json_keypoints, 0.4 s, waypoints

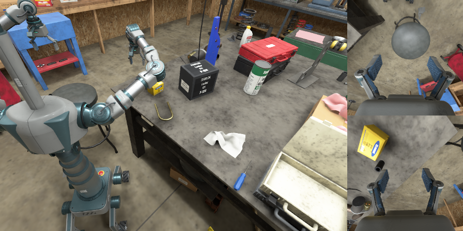R 525 -393 1107, 8 -3 -100, 22 98 -2, 73. L 478 107 1223, 0 0 -100, 0 100 0, 96. Base. Camera -575 -454 1728, 68 -14 -72, -13 -99 6
{"right": {"points": [515.9, -388.8, 1226.4, 514.6, -438.2, 1107.5, 535.2, -347.2, 1106.1]}, "left": {"points": [478.1, 106.4, 1342.6, 477.9, 164.6, 1222.7, 477.9, 48.6, 1222.5]}, "base": [0.0, 0.0, 0.000]}

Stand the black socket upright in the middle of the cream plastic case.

{"right": {"points": [524.6, -504.2, 1126.2, 522.6, -557.1, 1009.1, 566.8, -476.4, 1008.1]}, "left": {"points": [477.9, 106.5, 1342.6, 477.7, 164.9, 1222.8, 477.7, 48.9, 1222.4]}}
